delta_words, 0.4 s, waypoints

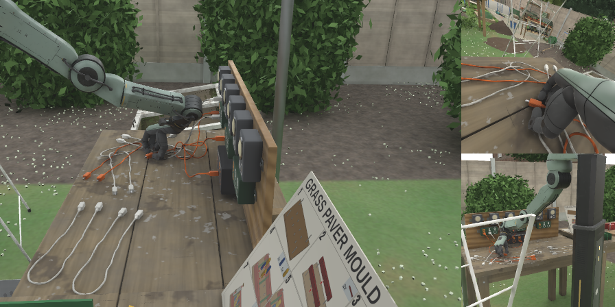R -267 615 1429, -24 97 -10, -67 -9 74, 11, tips 23 35 127, 23 78 130, 8 53 89, -13 48 80. Base. Camera 613, 1 38 92, 100 -3 0

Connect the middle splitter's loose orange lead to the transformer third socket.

R left 1 down 2 away 1 tipaway 0 close 5t499503502i500495500m500500500r500500500 B500500500
